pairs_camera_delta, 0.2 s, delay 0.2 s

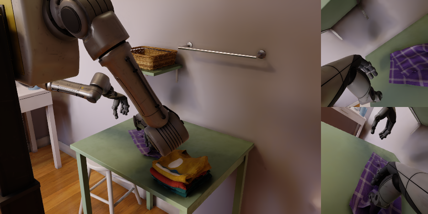R -51 189 1292, -1 92 39, -25 -38 89, 25, tips 16 35 132, 24 72 134, 6 80 134, -11 78 132. L -209 39 1433, 1 92 39, -57 33 -76, 44, tips 14 -21 134, 24 -81 136, 6 -81 135, -11 -81 131. Base. Camera 662, 0 -93 -36

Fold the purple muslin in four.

R: position x=+1 y=+1 z=-4 rotation rx=+0.1 ry=+0.0 rz=+0.0 grip=-5 thumb thumb_x=-1 thumb_y=+1 thumb_z=+1 index index_x=-1 index_y=-3 index_z=+0 middle middle_x=+0 middle_y=-5 middle_z=+1 ring ring_x=+0 ring_y=-8 ring_z=+0 | L: position x=+0 y=+0 z=+0 grip=-1 thumb thumb_x=+0 thumb_y=-1 thumb_z=+0 index index_x=+0 index_y=+0 index_z=+0 middle middle_x=+0 middle_y=-1 middle_z=+0 ring ring_x=+0 ring_y=+0 ring_z=+0 | base forward=+0 left=+0 turn_left=+0.0
